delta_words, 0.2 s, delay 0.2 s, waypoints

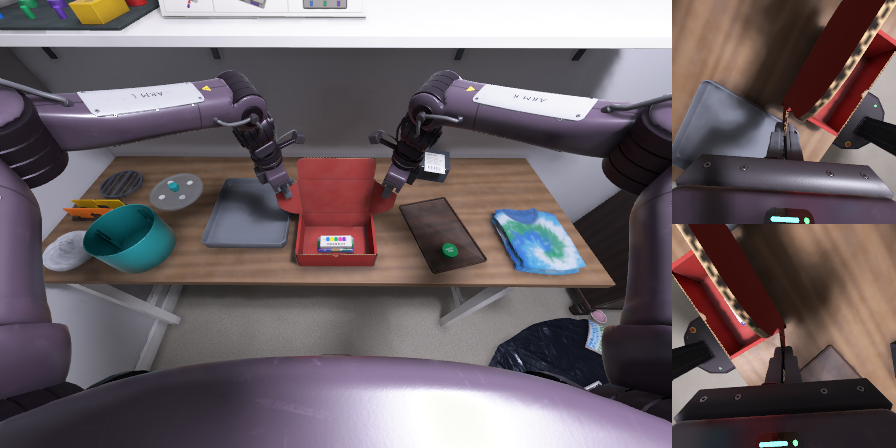R 143 484 451, -16 98 8, 43 0 90, 2. L -139 484 452, 16 98 8, 43 0 -90, 2. Base. Head 0 54. Camera 676, 0 82 58, 100 0 0

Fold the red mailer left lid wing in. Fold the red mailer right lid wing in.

R left 15 near 15 tipnear 1 cw 31 close 2 L right 15 near 15 ccw 30 close 2 B501500500 E500500
